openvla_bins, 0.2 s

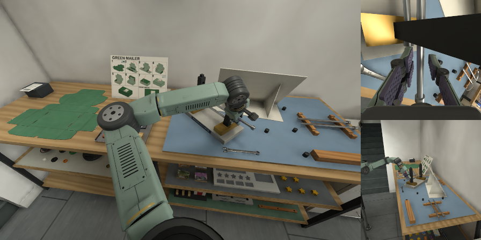R 270 -10 642, 40 34 85, 66 -75 -1, 27. Base. Camera 560, 0 -75 -66

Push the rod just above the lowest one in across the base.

128 128 128 128 128 128 56 128 128 128
